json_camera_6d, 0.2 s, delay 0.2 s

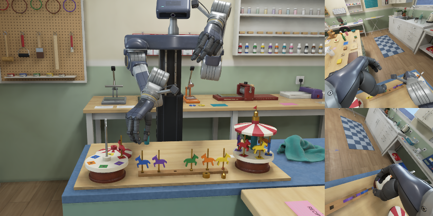R -73 108 1019, 3 99 15, -66 13 -74, 22, tips 15 28 125, 24 65 125, 6 65 125, -10 40 66, -21 39 60. L 116 -178 1010, -50 85 13, -10 -21 97, 47, tips 15 -16 125, 24 -78 125, 7 -78 125, -10 -41 66, -21 -39 60. Base. Camera 470, 1 -98 -21
{"right": {"position": [-0.073, 0.108, 1.019], "rotation": [0.749, 0.078, -0.658, -0.662, 0.131, -0.738], "gripper": 0.022, "thumb": [0.015, 0.028, 0.125], "index": [0.024, 0.065, 0.125], "middle": [0.006, 0.065, 0.125], "ring": [-0.010, 0.040, 0.066], "little": [-0.021, 0.039, 0.060]}, "left": {"position": [0.116, -0.178, 1.010], "rotation": [-0.859, -0.475, -0.191, -0.101, -0.208, 0.973], "gripper": 0.047, "thumb": [0.015, -0.016, 0.125], "index": [0.024, -0.078, 0.125], "middle": [0.007, -0.078, 0.125], "ring": [-0.010, -0.041, 0.066], "little": [-0.021, -0.039, 0.060]}, "base": [0.000, 0.000, 0.000]}

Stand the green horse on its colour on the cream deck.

{"right": {"position": [-0.013, 0.111, 1.026], "rotation": [0.898, -0.045, -0.438, -0.425, 0.170, -0.889], "gripper": 0.022, "thumb": [0.015, 0.028, 0.125], "index": [0.024, 0.065, 0.125], "middle": [0.006, 0.065, 0.125], "ring": [-0.010, 0.040, 0.066], "little": [-0.021, 0.039, 0.060]}, "left": {"position": [0.116, -0.178, 1.010], "rotation": [-0.859, -0.475, -0.191, -0.101, -0.208, 0.973], "gripper": 0.047, "thumb": [0.015, -0.016, 0.125], "index": [0.024, -0.078, 0.126], "middle": [0.007, -0.078, 0.125], "ring": [-0.010, -0.040, 0.066], "little": [-0.021, -0.039, 0.060]}, "base": [0.000, 0.000, 0.000]}
